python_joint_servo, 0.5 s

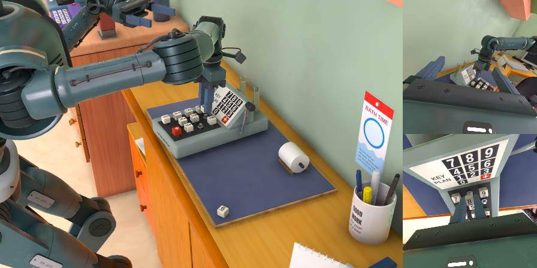R joints 100 14 -106 80 -72 82 53, 481 -37 857, -11 -2 -99, 15 -99 0, 18. L joints 7 44 9 138 -101 48 -6, 427 172 1039, 68 -73 -7, -73 -68 7, 110. Torso joints 296. Base. Camera 127 -1144 1524, 25 80 -55, 95 -32 -4
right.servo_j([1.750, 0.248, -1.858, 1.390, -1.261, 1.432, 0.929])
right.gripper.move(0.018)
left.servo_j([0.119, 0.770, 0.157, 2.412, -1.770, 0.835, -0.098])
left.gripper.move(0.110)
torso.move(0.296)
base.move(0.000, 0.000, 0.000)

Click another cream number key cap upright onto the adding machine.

right.servo_j([1.743, 0.249, -1.862, 1.393, -1.267, 1.423, 0.934])
right.gripper.move(0.010)
